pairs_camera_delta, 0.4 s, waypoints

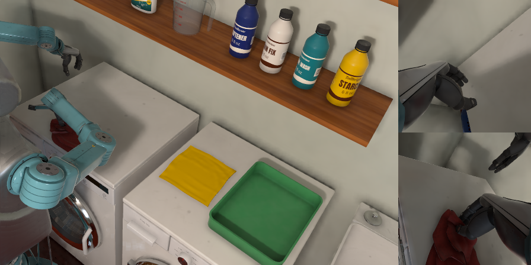R -552 -47 1600, -14 73 67, 5 -67 74, 6, tips 15 31 123, 22 53 126, 4 51 126. L -542 -269 1683, -13 73 67, -46 55 -69, 46, tips 15 -17 125, 21 -77 125, 4 -78 125. Base. Camera 1982, 14 -73 -67

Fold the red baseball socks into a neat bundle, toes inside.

R: position x=+2 y=-1 z=-17 rotation rx=+2.6 ry=-1.9 rz=-1.8 grip=-6 thumb thumb_x=+4 thumb_y=+34 thumb_z=-15 index index_x=-3 index_y=-27 index_z=-13 middle middle_x=+1 middle_y=-12 middle_z=-8 | L: position x=+0 y=+0 z=+1 grip=+1 thumb thumb_x=+0 thumb_y=+0 thumb_z=+0 index index_x=+0 index_y=+0 index_z=+0 middle middle_x=+0 middle_y=+0 middle_z=+0 | base forward=+0 left=+0 turn_left=+0.0
